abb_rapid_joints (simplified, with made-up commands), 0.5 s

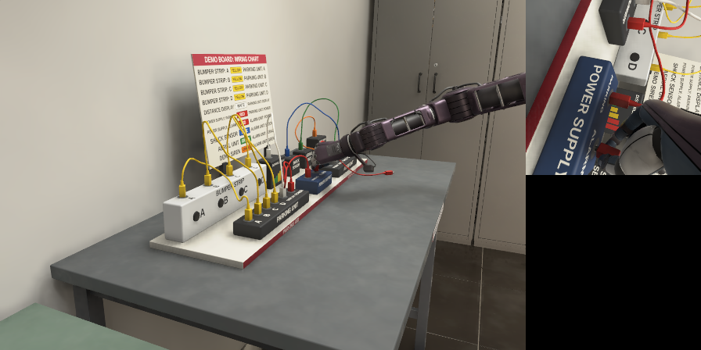R joints 50 63 -67 76 7 -42 19, 581 -512 75, 22 -80 -57, 97 25 2, 1, tips 13 30 104, 13 49 106, 6 38 53, -8 36 47, -18 35 43. Torso joints 671. Base. Camera 829 765 396, -6 -96 -26, -100 7 -1
MoveAbsJ [50.1,63.1,-66.7,76.1,7.3,-42.0,19.0], v10, fine, tool0;
g_MoveTo 0.7;
Set_thumb [12.8,30.1,103.6];
Set_index [13.1,49.2,105.8];
Set_middle [5.6,37.5,52.9];
Set_ring [-8.1,36.0,47.2];
Set_little [-18.5,34.8,42.9];
Set_torso [671.4];
Set_base [0.0,0.0,0.0];

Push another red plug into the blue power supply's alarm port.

MoveAbsJ [49.2,62.3,-66.8,74.4,6.5,-40.9,19.8], v30, fine, tool0;
g_MoveTo 0.0;
Set_thumb [17.8,58.1,89.2];
Set_index [21.1,16.2,85.8];
Set_middle [5.6,37.5,53.0];
Set_ring [-8.2,35.4,47.7];
Set_little [-18.2,35.0,43.5];
Set_base [0.1,0.0,0.0];
